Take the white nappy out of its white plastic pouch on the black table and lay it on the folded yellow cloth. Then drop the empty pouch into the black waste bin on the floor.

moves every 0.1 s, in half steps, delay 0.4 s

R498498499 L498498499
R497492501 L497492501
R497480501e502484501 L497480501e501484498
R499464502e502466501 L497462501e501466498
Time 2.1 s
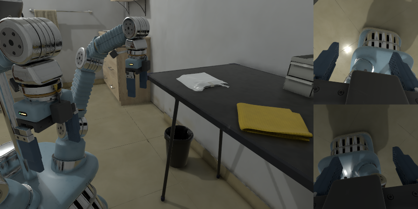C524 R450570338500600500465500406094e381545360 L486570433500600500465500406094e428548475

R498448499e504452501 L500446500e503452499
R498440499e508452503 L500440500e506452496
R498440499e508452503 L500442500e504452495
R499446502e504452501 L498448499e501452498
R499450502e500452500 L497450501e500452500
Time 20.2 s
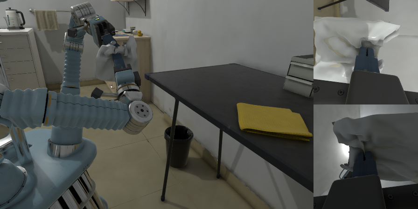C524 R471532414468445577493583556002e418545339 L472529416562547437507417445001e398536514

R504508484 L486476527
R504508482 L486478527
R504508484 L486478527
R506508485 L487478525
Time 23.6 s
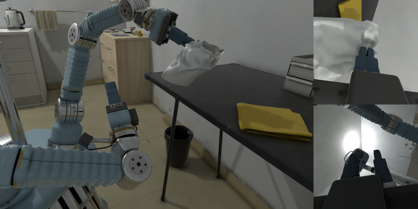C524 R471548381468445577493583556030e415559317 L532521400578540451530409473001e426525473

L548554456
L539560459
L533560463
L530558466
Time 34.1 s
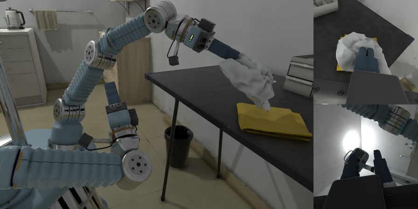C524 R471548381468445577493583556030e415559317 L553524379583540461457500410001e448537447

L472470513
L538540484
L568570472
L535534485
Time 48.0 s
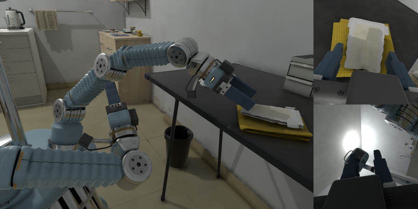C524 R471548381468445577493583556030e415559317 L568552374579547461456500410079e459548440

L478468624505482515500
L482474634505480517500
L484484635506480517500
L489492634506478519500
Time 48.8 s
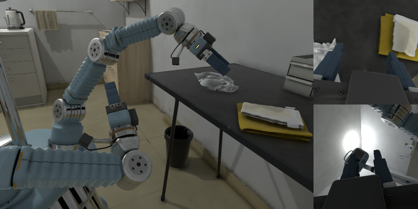C524 R471548381468445577494583556030e415559317 L560540411576561478473499404079e450536457

L517566553505486521500
L516570538505488517500
L511566523502492511500
L503558514
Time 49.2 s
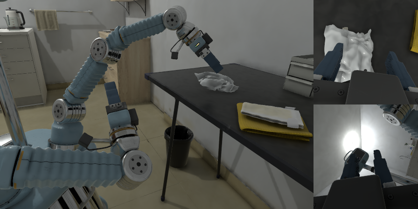C524 R471548381468445577494583556030e415559317 L561546431569572489485499401079e451536462

L498540506
L497520501
hold
hold
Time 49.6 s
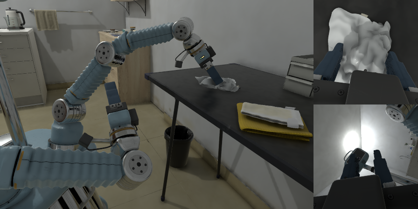C524 R471548381468445577493583556030e415559317 L564560438562578495492500400079e455540463

hold
hold
hold
hold
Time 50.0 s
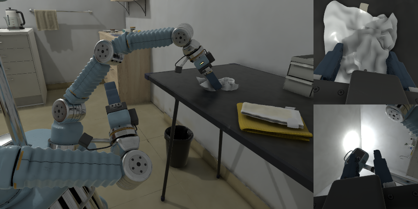C524 R471548381468445577494583556030e415559317 L563564438562578495492500400079e453538465

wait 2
L498498499500500500496
hold
L500498500502500501496
hold
L498498499500500500496
hold
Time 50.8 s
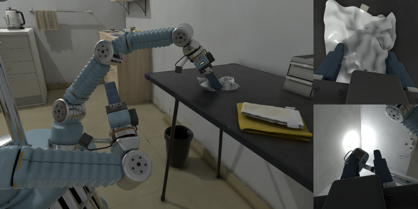C524 R471548381468445577493583556030e415559317 L563564438562578495492500400076e453539465

L497498501500500500496
hold
L499498502500500500496
hold
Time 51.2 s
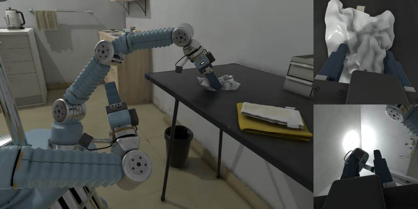C524 R471548381468445577493583556030e415559317 L564564438562579495492500400069e454539464

L498498499500500500496
hold
L498498499500500500496
hold
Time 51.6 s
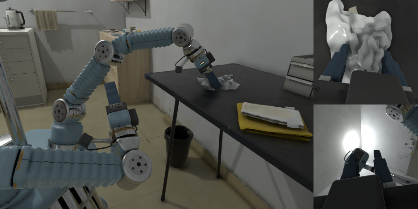C524 R471548381468445577493583556030e415559317 L564564438562579495492500400061e454539465

L497498501500500500496
hold
L498498499500500500496
hold
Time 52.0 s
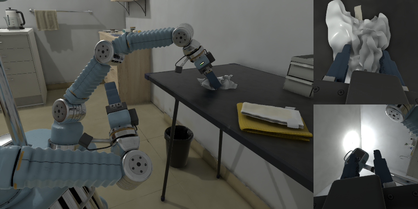C524 R471548381468445577493583556030e415559317 L564564438562579495492500400054e454539465

L500498500500500500496
hold
L499498502500500500496
L497498501
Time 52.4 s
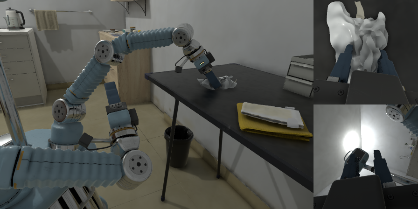C524 R471548381468445577493583556030e415559317 L563564438562579495492500400046e453539465

L497498501500500500496
hold
L498498499500500500496
hold
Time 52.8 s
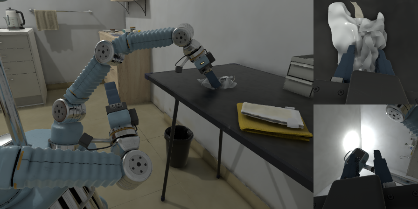C524 R471548381468445577493583556030e415559317 L564564438562579495492500400039e454539465

L498498499500500500496
hold
L499498502500500500496
hold
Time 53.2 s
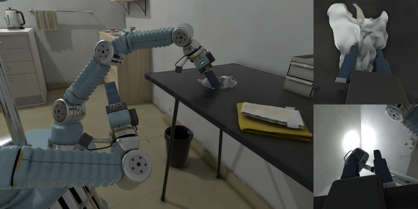C524 R471548381468445577493583556030e415559317 L563564438561579495492500400032e454539465

L497498501500500500496
L498498499
L498498499500500500496
hold
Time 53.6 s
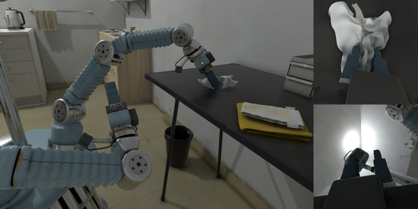C524 R471548381468445577493583556030e415559317 L564564438561579495492500400025e454539465

L498498499500500500496
hold
L497498501500500500496
hold
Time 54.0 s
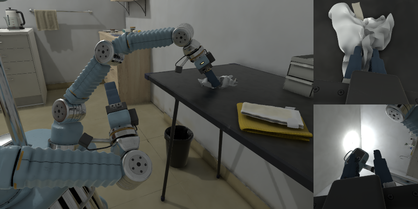C524 R471548381468445577493583556030e415559317 L564564438561579495492500400018e454539465

L499498502500500500497
hold
L500498500500500500497
hold
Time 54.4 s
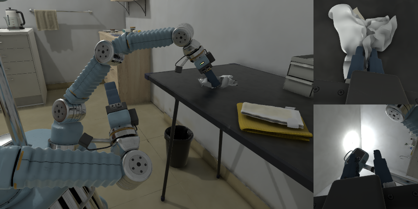C524 R471548381468445577493583556030e415559317 L563564438561579495492500400012e454539464

hold
L498498499500500500497
hold
hold
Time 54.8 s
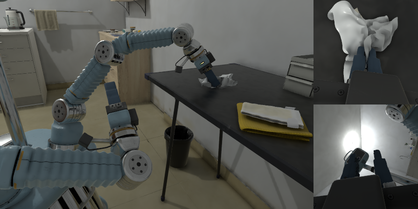C524 R471548381468445577493583556030e415559317 L564564438561579495492500400007e454539464

hold
L483462513499498491500
L466428528498494482500
L455408554500490477500
L458422574501488479500
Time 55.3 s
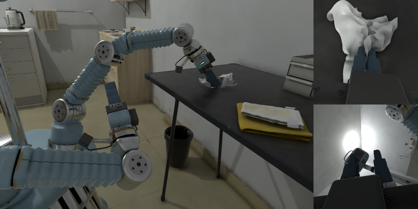C524 R471548381468445577493583556030e415559317 L564564438561579495492500400006e454539464

L463438595500484483500
L464448610499482485500
L464456627500478487500
L464464638502478490500
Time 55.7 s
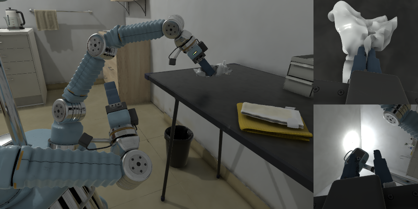C524 R471547381467445577494583556030e415559317 L558552445570572498497501400006e445533469

L464470644502476490500
L463474642502476490500
L462484644501476492500
L461492641502476494500
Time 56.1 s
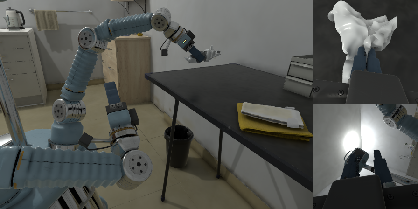C524 R471548381468445577493583556030e415559317 L550542470576564509511500401006e431528482

L458504642501476496500
L455512639501476498500
L453522638501478498500
L455530635500478500500
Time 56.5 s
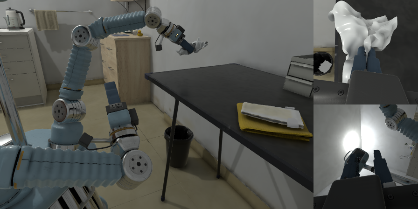C524 R471548381468445577493583556030e415560317 L544539494578560519524500403006e423527488

L460542626499478502500
L466556615499480502500
L474574599499484504500
L480592589498486506500
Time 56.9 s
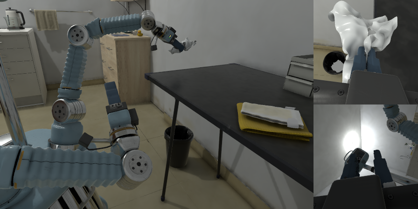C524 R471548381468445577493583556030e415560317 L536543521575559531538500408006e416527493

L490610573497488508500
L494620562495488507500
L498628557495490507500
L501632554495492507500
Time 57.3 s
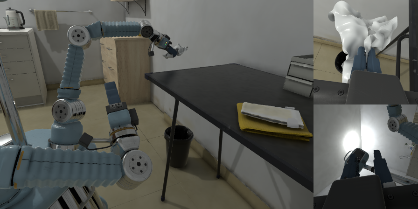C524 R471548381468445577493583556030e415560317 L531555543569560539549500413006e413527495

L505632549495494507500
L510634542495494507500
L516634538495496507500
L520636533495496509500
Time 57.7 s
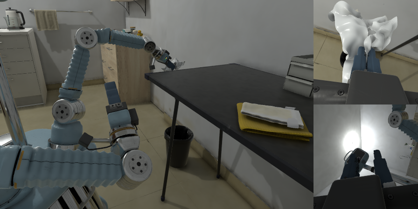C524 R471548381468445577493583556030e415560317 L530579555564565542555500417006e420528495

L523636530495498509500
L526634527495498507500
L527634525495500507500
L526634522495500507500
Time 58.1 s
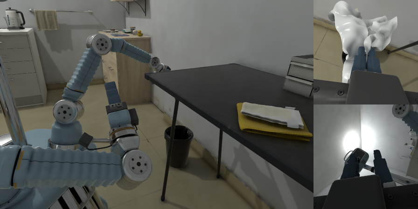C524 R471548381468445577493583556030e415559317 L533606563559569542558500419006e434534496

L523628519495500507500
L521624518493500506500
L519616513493500506500
L515612510495500507500
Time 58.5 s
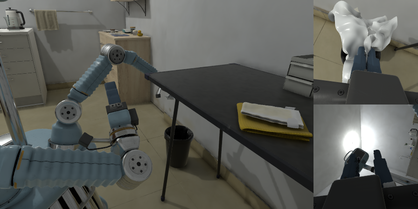C524 R471548382468445577493583556030e415559317 L538633569554574540559500419006e449546503

L513606505496500505500
L509602503496500505500
L505600504496500505500
L506600502496500505500
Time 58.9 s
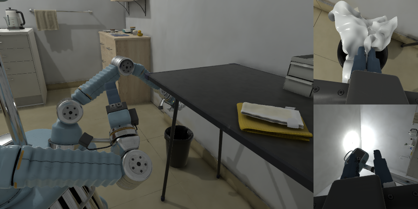C524 R471548382468446577493583556030e415559317 L541657573550578537560500420006e458563511

L505600504496500505500
L505594504496500505500
L503560503
L503524499
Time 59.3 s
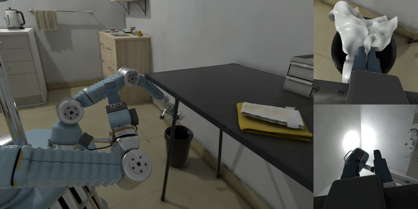C524 R471548381468445577493583556030e415559317 L543678574547581535560500420006e465579514

hold
hold
hold
hold
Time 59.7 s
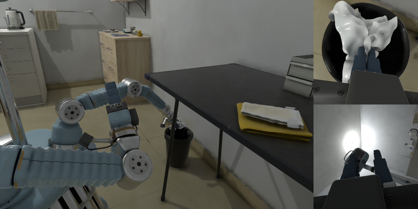C524 R472548382468446577493583556030e415559317 L544694574545583533560500420006e468595517

hold
L500492500
hold
hold
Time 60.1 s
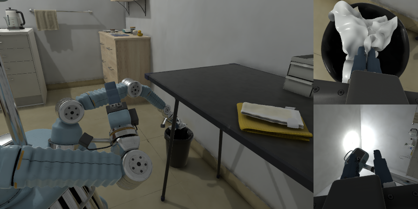C524 R471548381468445577493583556030e415559317 L544694574545583534560500420006e468595517

hold
L498496499500500500540
L498496499500500500540
L498496499500500500540
L500494500500500500540
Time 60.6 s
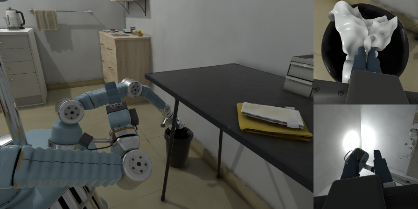C524 R471548381468445577493583556030e415559317 L545694574545583534560500420006e468595517

L500494500500500500540
L498496499500500500540
L498496499500500500537
hold
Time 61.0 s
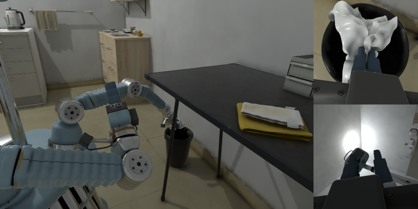C524 R471548381468445577493583556030e415559317 L544694574545583533560500420006e468595517

hold
hold
hold
L497492497
